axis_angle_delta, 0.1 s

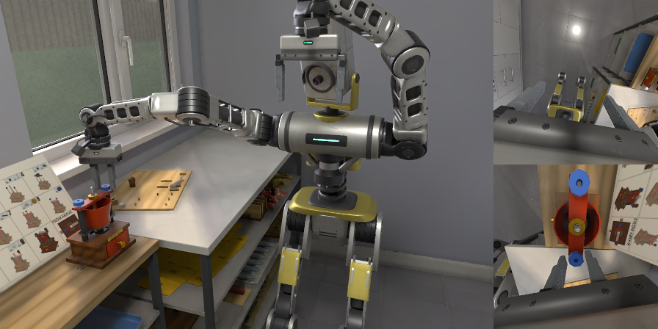R 355 -601 194, 0 0 -100, 28 -96 0, 35. L 404 13 485, 0 0 -100, 0 -100 0, 110. Base. Camera 1202 189 624, -88 -35 -33, -36 93 -3

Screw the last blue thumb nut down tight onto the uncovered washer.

right position: -0.1 -0.1 0.0; rotation: 0.00 0.00 1.00 26.0
left position: 0.0 0.0 0.0
base: 0.0 0.0 0.0
